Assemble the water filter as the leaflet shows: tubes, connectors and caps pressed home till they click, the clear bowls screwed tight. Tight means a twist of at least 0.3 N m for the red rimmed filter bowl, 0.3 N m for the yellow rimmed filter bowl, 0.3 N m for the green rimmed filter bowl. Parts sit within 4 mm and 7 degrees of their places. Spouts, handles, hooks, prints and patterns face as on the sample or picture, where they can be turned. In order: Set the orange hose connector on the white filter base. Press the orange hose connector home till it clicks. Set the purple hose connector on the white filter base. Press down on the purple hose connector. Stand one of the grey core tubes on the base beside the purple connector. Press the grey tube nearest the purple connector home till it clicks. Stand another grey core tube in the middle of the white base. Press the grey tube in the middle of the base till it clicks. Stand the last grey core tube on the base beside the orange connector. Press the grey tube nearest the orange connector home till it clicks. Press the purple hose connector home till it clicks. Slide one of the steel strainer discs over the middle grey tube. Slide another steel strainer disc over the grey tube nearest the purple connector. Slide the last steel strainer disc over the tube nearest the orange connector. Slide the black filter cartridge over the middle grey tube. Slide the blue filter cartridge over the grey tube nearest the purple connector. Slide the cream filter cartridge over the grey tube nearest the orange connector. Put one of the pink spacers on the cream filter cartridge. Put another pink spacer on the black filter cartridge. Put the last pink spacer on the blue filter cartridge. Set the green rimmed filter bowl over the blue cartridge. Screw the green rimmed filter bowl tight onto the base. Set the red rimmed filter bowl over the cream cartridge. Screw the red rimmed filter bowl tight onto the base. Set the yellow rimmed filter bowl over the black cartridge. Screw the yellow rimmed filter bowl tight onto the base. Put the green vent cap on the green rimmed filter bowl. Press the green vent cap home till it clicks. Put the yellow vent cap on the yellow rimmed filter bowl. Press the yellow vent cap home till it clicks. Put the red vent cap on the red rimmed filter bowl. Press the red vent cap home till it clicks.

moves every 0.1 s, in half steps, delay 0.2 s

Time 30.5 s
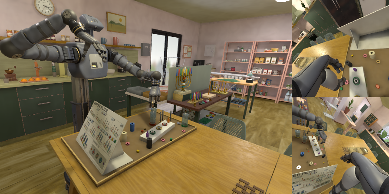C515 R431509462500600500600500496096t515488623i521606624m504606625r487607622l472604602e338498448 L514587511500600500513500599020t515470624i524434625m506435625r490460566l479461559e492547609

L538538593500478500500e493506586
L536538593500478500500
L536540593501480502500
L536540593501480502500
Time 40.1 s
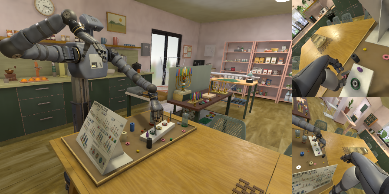C515 R431509461500600500600500496096t515488623i521606624m504606625r487607622l472604602e338498448 L518610501499600500466500594023t515472624i523434625m506434625r490460566l479461559e483556599

L496520506
L497512503
hold
hold
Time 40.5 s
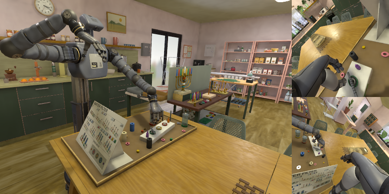C515 R431509462500600500600500496096t515488623i521606624m504606625r487607622l472604602e338498448 L517614503500600500466500594023t515472624i523434625m506434625r490460566l479461560e482558600

L500500500
hold
L500500500
Lt499504501i500494501m500504498
Lt499516502i498481502m499516486
Lt499530501i495469501m499521469
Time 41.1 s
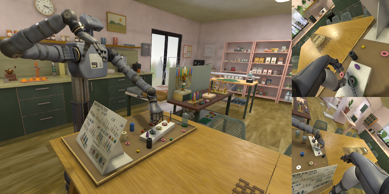C515 R431509462500600500600500496096t515488623i521606624m504606625r487607622l472604602e338498448 L517615503500600500466500594023t515472624i523434625m506434625r490460566l479461560e482558600

Lt500534498i495469498m500518460
Lt501525497i494479496m501508468
Lt501513497i496490497m501501480
hold
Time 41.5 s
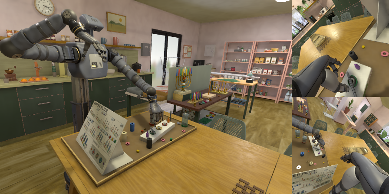C515 R431509462500600500600500496096t515488623i521606624m504606625r487607622l472604602e338498448 L517615503500600500466500594047t514493627i521409628m505453602r490460566l479461560e482558601

Lm500499496
Lt500496501i499504501
L501500502498496501500t500488501i500512501m500500499
L499502504496490501500t500485501i500516501
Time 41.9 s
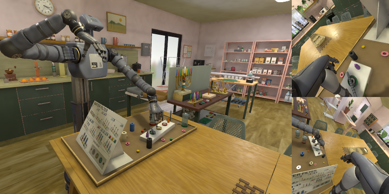C515 R431509462500600500600500496096t515488623i521606624m504606625r487607622l472604602e338498448 L517615503500600500466500594071t515512623i516395624m506457575r490460566l479461560e482558601

L500504506494484502500t500488500i500513500
L499504509493478505500t500489500i500513500
L500504511491472505500t500487500i500513500
L498508513489468506500t500486500i500513500
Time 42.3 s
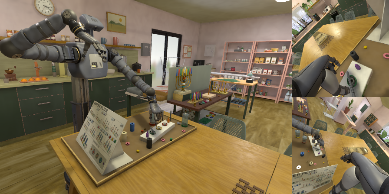C515 R431509462500600500600500496096t515488623i521606624m504606625r487607622l472604602e338498448 L517616504498600497458502591047t515496624i515412625m506457574r490460566l479461560e481560602

L498508513488466507500t500489500i500512500
L498508513488464507500t500491500i500511500
L498508513487464505500t500492500i500506500
L496508512487466505500t500491500i500504500
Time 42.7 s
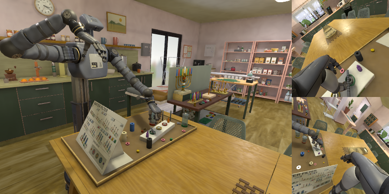C515 R431509462500600500600500496096t515488623i521606624m504606625r487607622l472604602e338498448 L517617506495599488437507578025t515482625i515427625m506457574r490460566l479461560e477565606

L496508512489466506500t500496500i500503500
L498508513489466506500t500496500
L498508513489466506500t500492498i500508498m500500499r500500499l500500499e470522507
L496508512488466507500t499498500i499501500m500499500r500501500l501500500
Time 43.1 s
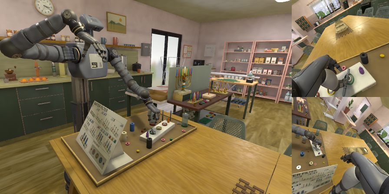C515 R431509462500600500600500496096t515488623i521606624m504606625r487607622l472604602e338498448 L516619509496597478419510558014t515474625i516433625m506457574r490460566l479461560e471571609

L497508514488464507500t500493498i500507498m500500499r500500499l500500499
L497510514488464507500t500503501i500497501m500500501r500500501l500500501
L496508512489466506500i500498501
L498508511489466506500
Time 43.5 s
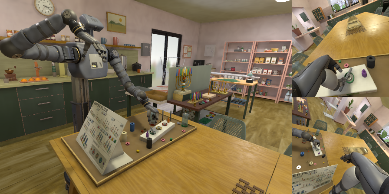C515 R431509462500600500600500496096t515488623i521606624m504606625r487607622l472604602e338498448 L516620511498595468407510534006t515468624i515438624m506457573r490460566l479461559e463576610

L498508511489466506500t500502500e475512496
L497510514489466506500e488506502
L496508512487466505500e492502503
L496508512488464507500e491502499
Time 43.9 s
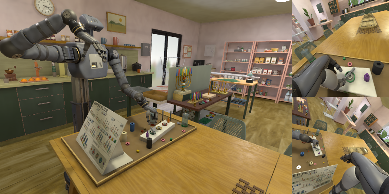C515 R431509462500600500600500496096t515488623i521606624m504606625r487607622l472604602e338498448 L515622514503592460401507509011t515472624i515434626m506457574r490460567l478461560e456580609

L495508510489468506500e486506492
L497508510491472505500e479508490
L498506507493478505500e479506490
L498504505494484502500
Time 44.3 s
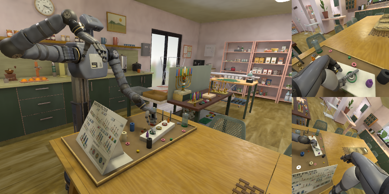C515 R431509462500600500600500496096t515488623i521606624m504606625r487607622l472604602e338498448 L515624516510588454401503484011t515472624i515434626m506457574r490460567l478461560e454581609

L499502504496490501500
L499502503498494501500
hold
hold
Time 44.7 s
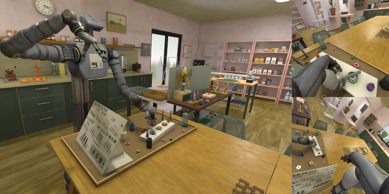C515 R431509462500600500600500496096t515488623i521606624m504606625r487607622l472604602e338498448 L515624517513587452404500474011t515472624i515434626m506457574r490460567l478461560e450582607

hold
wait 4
L500508500
L501518502
L501528502
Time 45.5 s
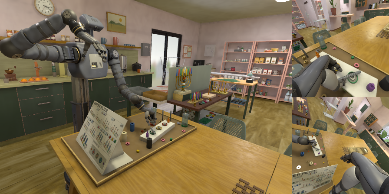C515 R431509462500600500600500496096t515488623i521606624m504606625r487607622l472604602e338498448 L514625517514587452404500473011t515472624i515434626m506457574r490460567l478461560e450582607

L500532500
L500528500
L500520500t500496500i500505500
L501512502t500495500i500506500
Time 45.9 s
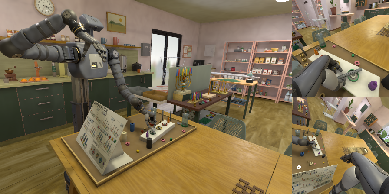C515 R431509462500600500600500496096t515488623i521606624m504606625r487607622l472604602e338498448 L515630517513587452404500473011t515472624i515434626m506457574r490460567l478461560e449582606

L500506500t500495500i500506500
Lt500496500i501507500
Lt500496500i501506500
Lt500496500i501507500
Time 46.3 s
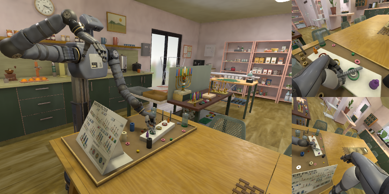C515 R431509462500600500600500496096t515488623i521606624m504606625r487607622l472604602e338498448 L515633517513587452404500473004t515467624i516440626m506457574r490460567l478461560e449582606

Lt500498499i501505498r500500499
Lt501492497i502510496m500500498r500500498l501500498
Lt501486495i502514494m500500497r500500497l501500497
L501498502t502484495m500500497r500500497
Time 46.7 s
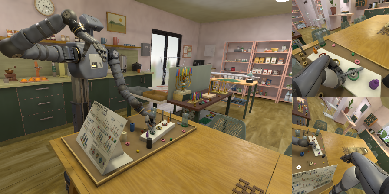C515 R431509462500600500600500496096t515488623i521606624m504606625r487607622l472604602e338498448 L515633517513587452404500473002t515467625i516444626m506457574r490460566l478461560e449582606

L501486502i502514495m500500497r500500497l501500497
L500470500m500500497r500500497
L500450500m500500497r500500497l501500498e511498507
L500440500504502499500m500500497r500500497l500500498e526492512
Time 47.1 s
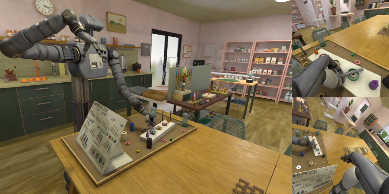C515 R431509462500600500600500496096t515488623i521606624m504606625r487607622l472604602e338498448 L515631517514587452404500473000t515465624i516444626m506457571r490460563l479461556e449582606

L501444496509506497500e539486507
L500456494517512494500m500500497r500499497l500500498e535484498
L501474491524516489500e527486488
L500488489527518488500m500500497l500499498
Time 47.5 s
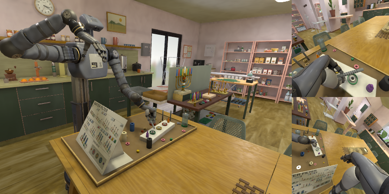C515 R431509462500600500600500496096t515488623i521606624m504606625r487607622l472604602e338498448 L515619516514588455403503476000t515465624i516445626m506456567r490460560l479461554e454580608

L500494487529520487500m500500497r499499498
L500492487529520487500
L500494489529520487500
L498494490529520487500m500499499r500498499l500499499
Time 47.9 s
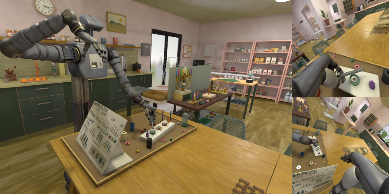C515 R431509462500600500600500496096t515488623i521606624m504606625r487607622l472604602e338498448 L515617515517595472402515492000t515465624i516445626m506456564r490459557l479460552e459577605

L498494488529520487500
L498496488530520489500
L500494487529520487500
L498496488529520487500
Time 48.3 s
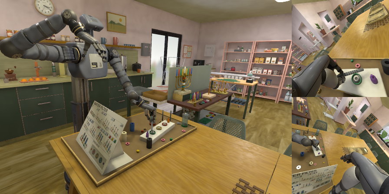C515 R431509462500600500600500496096t515488623i521606624m504606625r487607622l472604602e338498448 L515616513523597491404524510000t515465624i516445626m506455563r490457556l478459551e462575600

L498496490527520488500
L498496490527520488500e515484484
L498496490529520487500
L498496490529520487500
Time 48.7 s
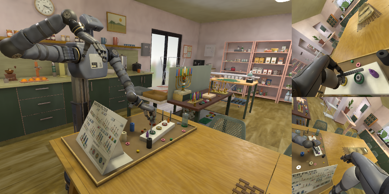C515 R431509462500600500600500496096t515488623i521606624m504606625r487607622l472604602e338498448 L515615511532594507409529530000t515465624i516445626m506455563r490457556l478459551e464572596

L498496490529520487500
L498496488529520487500
L496496489530520489500
L498496490527520488500
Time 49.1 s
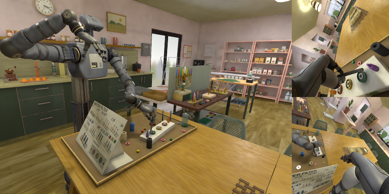C515 R431509462500600500600500496096t515488623i521606624m504606625r487607622l472604602e338498448 L515614509543587522418528550000t515465624i516445626m506455563r490457556l478459551e466569592

L499498492527520488500
L497498492529522487500
L498496490529522487500
L498498490529520487500
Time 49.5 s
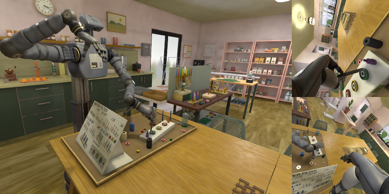C515 R431509462500600500600500496096t515488623i521606624m504606625r487607622l472604602e338498448 L515613508553579532427523565000t515465624i516445626m506455563r490457556l478459551e467566589

L497498491529520487500
L497498492527520488500
L500498494526518489500
L498498494524516489500e507488489
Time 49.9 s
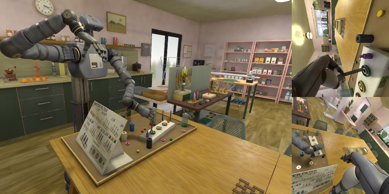C515 R431509462500600500600500496096t515488623i521606624m504606625r487607622l472604602e338498448 L515612506567563539442512581000t515465624i516445626m506455563r490457556l478459551e467564586

L498498494521514492500t503486495l500499500
L501498496515510495500e510488492
L499500498508506497500
L500498500504502499500e509490497
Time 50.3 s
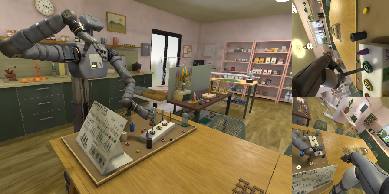C515 R431509462500600500600500496096t515488623i521606624m504606625r487607622l472604602e338498448 L515611505575552541452501588000t515465624i516445626m506455563r490457556l478458551e468562584

Le508490497
L500500500500500500500
hold
hold
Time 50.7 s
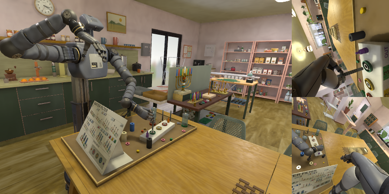C515 R431509462500600500600500496096t515488623i521606624m504606625r487607622l472604602e338498448 L515611504577550541453499589000t516465624i516445626m506455563r490457556l478458551e470560583

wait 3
L499506503497500499500
L499512504495502498500
L499514504495502498500
L501510502
